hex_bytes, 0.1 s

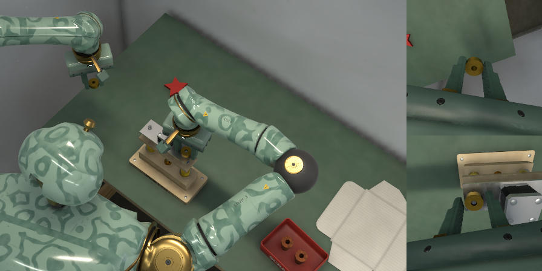R 16 1385 759, 0 100 0, -89 0 46, 35. L -228 1339 931, 0 100 1, -96 1 -29, 26. Base. Camera 1578, 4 86 50, 100 -4 0

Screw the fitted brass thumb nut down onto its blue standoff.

8018048067F9800685AE9800800800800800800FFF800800800
